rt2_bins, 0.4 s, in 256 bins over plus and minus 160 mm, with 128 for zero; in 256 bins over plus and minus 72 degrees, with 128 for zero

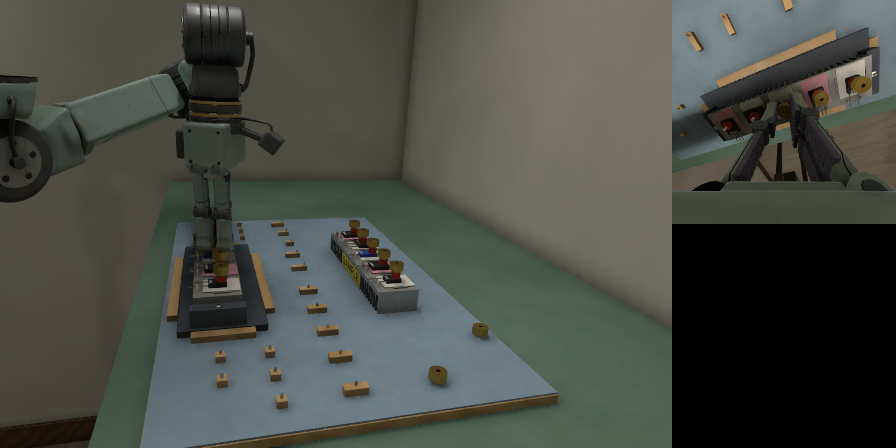R 455 -216 87, 0 1 -100, -68 -74 0, 15. Base. Camera 214 -783 292, 58 76 -29, 80 -60 5

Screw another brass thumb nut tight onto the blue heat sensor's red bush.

0 129 128 128 127 128 46 255 128 128 128
